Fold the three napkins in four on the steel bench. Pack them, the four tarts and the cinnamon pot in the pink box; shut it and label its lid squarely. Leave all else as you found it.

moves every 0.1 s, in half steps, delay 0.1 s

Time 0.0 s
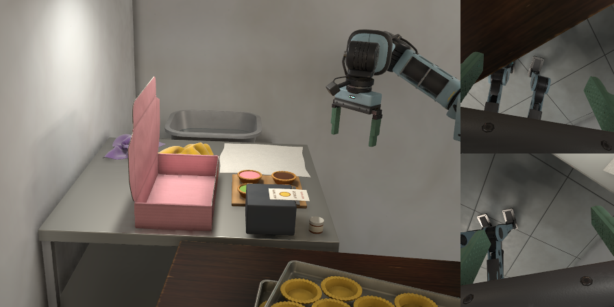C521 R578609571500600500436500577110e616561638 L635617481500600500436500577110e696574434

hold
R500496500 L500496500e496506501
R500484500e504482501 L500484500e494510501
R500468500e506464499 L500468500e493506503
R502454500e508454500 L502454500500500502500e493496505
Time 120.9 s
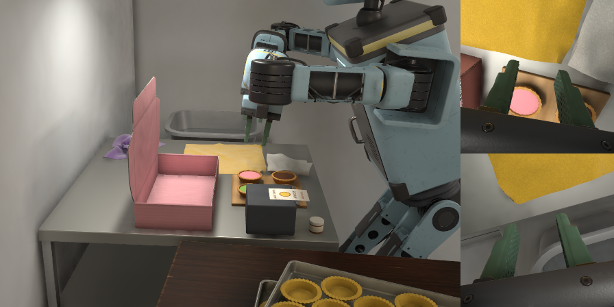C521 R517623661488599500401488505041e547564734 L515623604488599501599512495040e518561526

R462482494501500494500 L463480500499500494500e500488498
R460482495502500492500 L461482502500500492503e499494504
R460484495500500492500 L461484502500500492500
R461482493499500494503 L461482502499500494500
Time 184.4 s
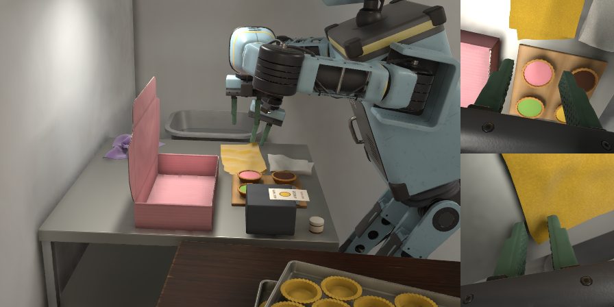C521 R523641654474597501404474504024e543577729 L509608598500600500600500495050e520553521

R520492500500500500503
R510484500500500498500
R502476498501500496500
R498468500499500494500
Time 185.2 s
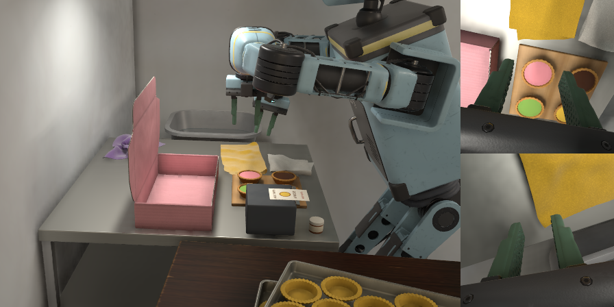C521 R526632653480598501402480504031e543572730 L509608598500600500600500495050e520553521

R485476503500500492504
R478480505500500492500e500480500
R472480508500500492500
R467480511500500492500
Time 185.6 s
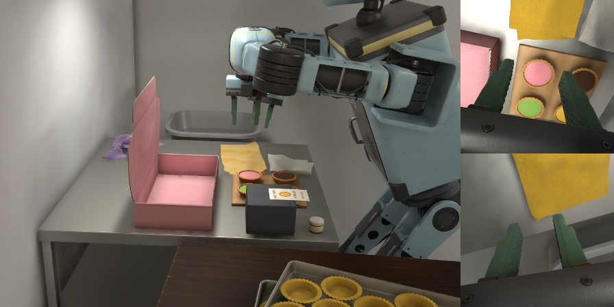C521 R523626654486599501401486504035e543568730 L509607598500600500600500495050e520553521

R462480512500500492504
R461480512500500492500
R461482512500500492500
R461486512500500492500
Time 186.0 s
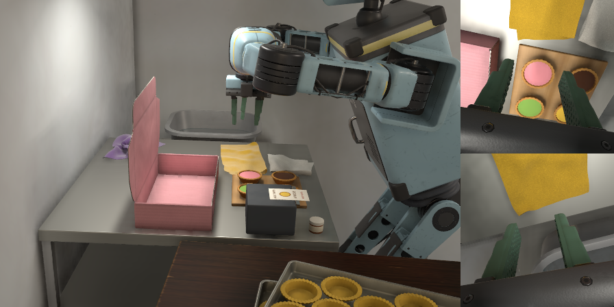C521 R514621657493600500400493504039e543565729 L509608598500600500600500495050e520553521

R462488512499500494505
R465488511499500494500
R469490510
R476494507500500498500
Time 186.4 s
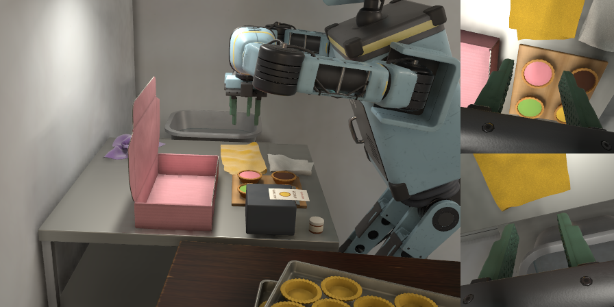C521 R506618659499600500400499504044e541565728 L509608598500600500600500495050e520553521

R482496506500500498500
hold
hold
R500500500
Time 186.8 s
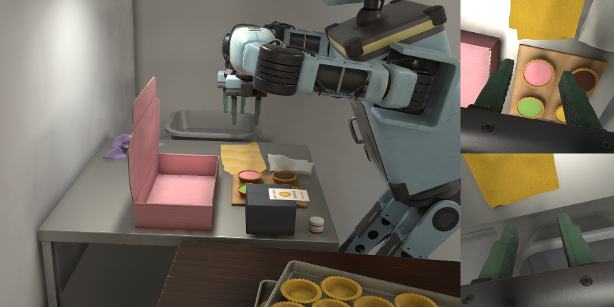C521 R503618661500600500400500504044e541565728 L509608598500600500600500495050e520553521

hold
R500502500 L502502500500500500497
R509506498 L507510504
R517514496500498500496 L512522509500498500500
R524520493500496500500 L518532512500496500500
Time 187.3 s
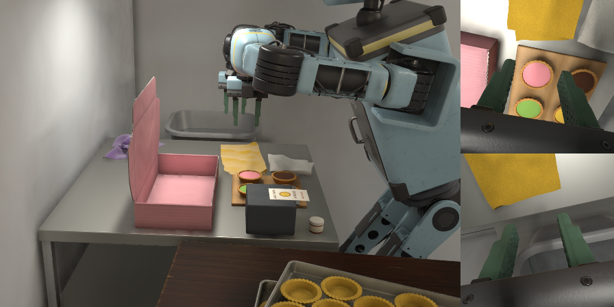C521 R505619660499600500400499504044e541565728 L510610599500600500600500496047e520554521

R528524492500496498493e503504505 L520536513500496500495
R533526491500496500500 L524540513500496500500
R533526489500496500500 L526546514500496500497
R535530489500496500500 L526548514500496500500
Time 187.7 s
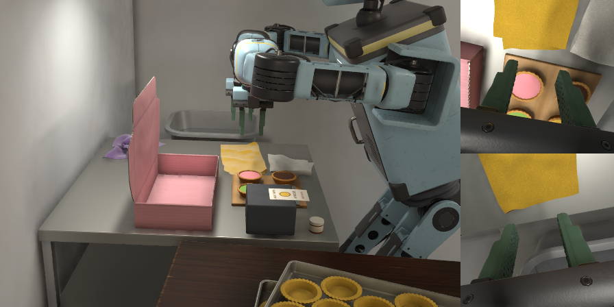C521 R510624658499600500400499501043e542566729 L515617601500600500600500498039e519558523

R535532489500496500493 L523548515500496500497
R533532491500496500500 L523546515500496500500e495518515
R528532492500496500497 L522546513500496500497
R526530491500496500500 L518544510500496500500
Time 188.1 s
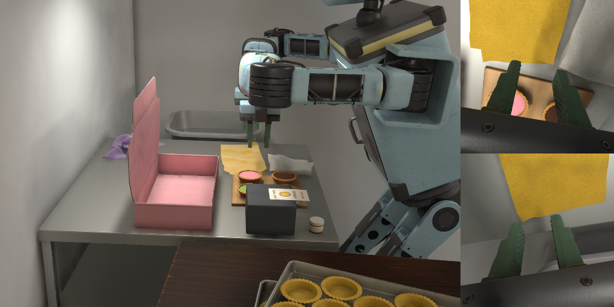C521 R519631656499600500400499498027e542571729 L520629604500600500600500502033e518564527

R522528493500496500497 L516542510500496500497
R515526495 L513536507
R511526498 L507530504
R504524499 L503526503
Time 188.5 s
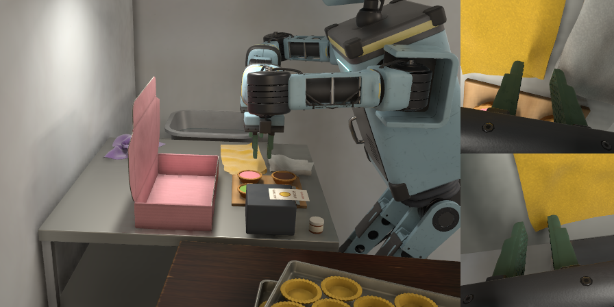C521 R522637655500600500400500496024e542573729 L523636606500600500600500504030e517568529

R500520498 L500524500
R500520500 L500522500
R500522500 L500522500
R500520500 L500518500
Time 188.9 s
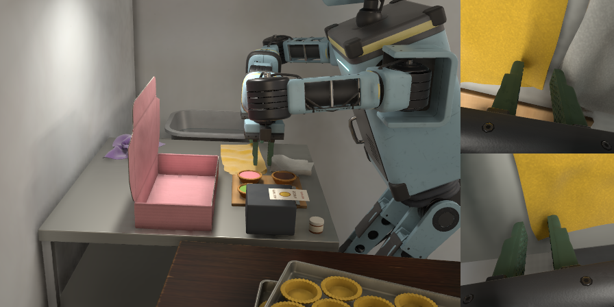C521 R522642655500600500400500496024e542577728 L523642606500600500600500504030e517572530

R500518500 L498516500
R500512500 L500512500
R500508500 L500508500
L500504500
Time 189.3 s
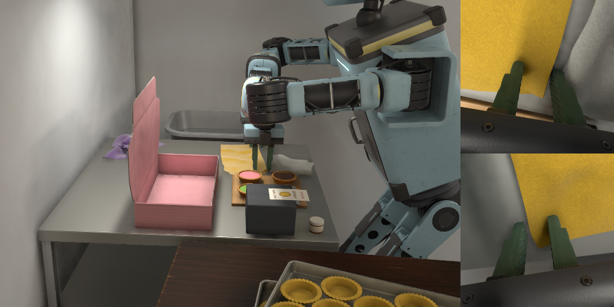C521 R522645655500600500400500496024e543578728 L523644606500600500600500504030e517573530

R500502500
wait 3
R500500500500500500496 L500500500500500500494
hold
hold
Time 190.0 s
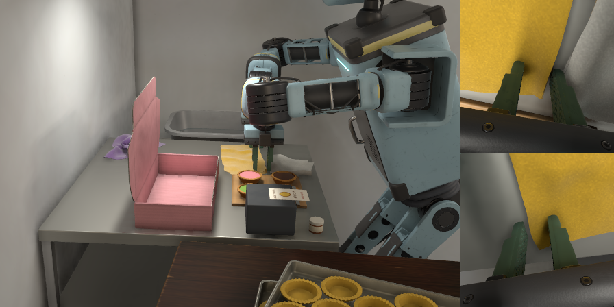C521 R522645655500600500400500496024e543578728 L523645606500600500600500504024e517574530

R500500500500500500497
hold
hold
R500500500500500500497 L500500500500500500492
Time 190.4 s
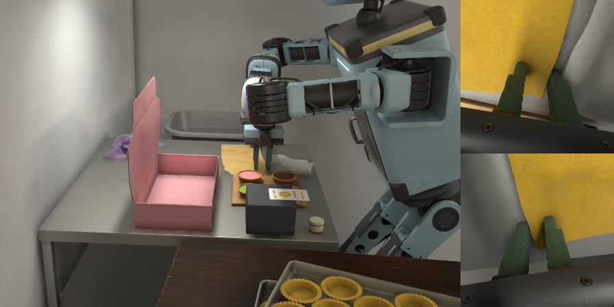C521 R522645655499600500400499496017e543578728 L523645606500600500600500504024e517574530

hold
hold
hold
R498500500500500500495 L500500500500500500495
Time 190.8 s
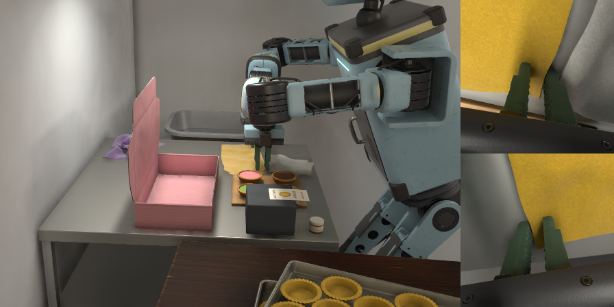C521 R522645655499600500400499496014e543578728 L523645606500600500600500504016e517574530

hold
R500502500
hold
R500500500500500500497 L500500500500500500497
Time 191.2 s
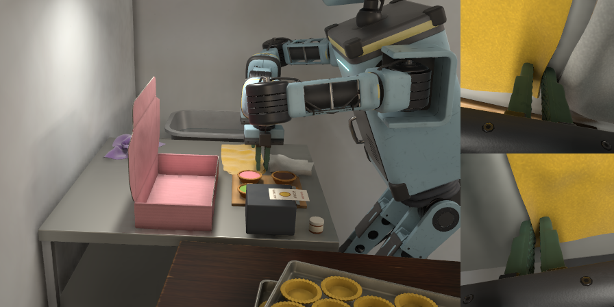C521 R522645655499600500400499496008e542578728 L523645606500600500600500504011e517574530

hold
R500500500500500500505
hold
R500500500500500500495 L500500500500500500495
hold
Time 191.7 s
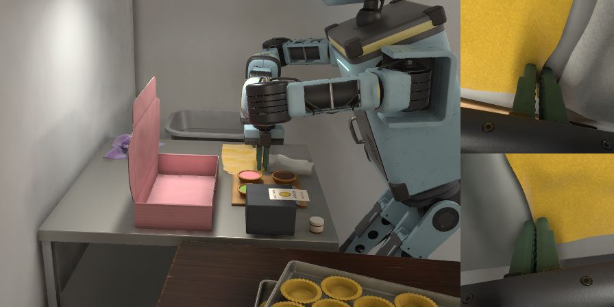C521 R522645655499600500400499496002e542578728 L523645606500600500600500504002e517574530

hold
hold
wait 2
R500490500e500488502 L498488500
R498478502e500482502 L496478501
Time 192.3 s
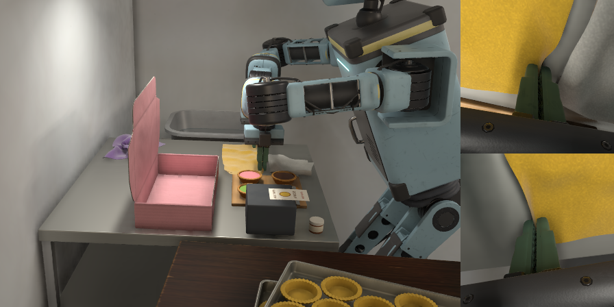C521 R522644655499600500400499496002e542577728 L523644606500600500600500504002e517573530

R494468501e498480502 L492468500
R492464500 L490464500
R487460501 L486462499
R485462501 L485462501e500472500
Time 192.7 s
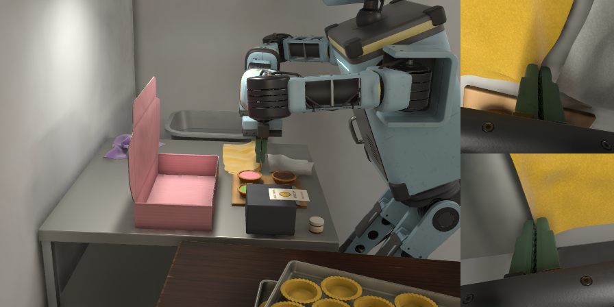C521 R521638655499600500400499496002e542574728 L521637606500600500600500504002e517570529

R484466500 L483466502
R482468500 L477468501
R473470500 L471470500
R467468501500502500500 L463466502500502500500
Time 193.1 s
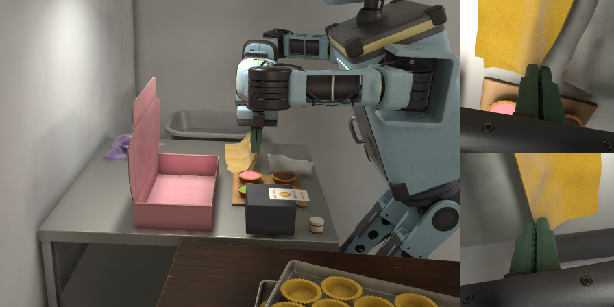C521 R517630655499600500400499496002e541570728 L517630606500600500600500504002e517565529

R463466502 L458466503
R458466503500502500500 L454468502500504502500
R454468502500504500500 L451468501
R452468502500504500500 L449468501500504500500
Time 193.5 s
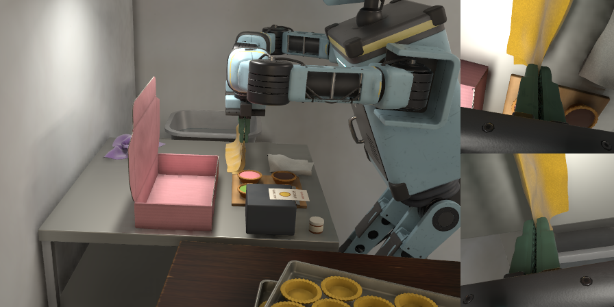C521 R508623655500600500400500498002e540567726 L507623607500600500600500501002e517562530

R451468501500504500500 L448468503
R451470501500504500500e487480483 L446470502500504500500e499480514
R451472501500504500500 L449472501
R452472502 L451472501500504502500
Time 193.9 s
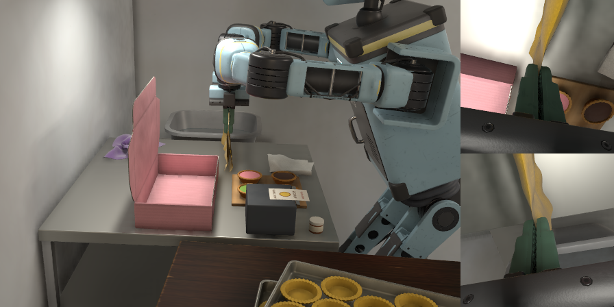C521 R496615656500600500400500501002e536563722 L495615607500600500600500499002e517558533

R456476503500504500500 L452476502
R458478503 L454476502502502500500
R463482502 L461480502502502500500
R467484501500502502500 L465484501500504502500
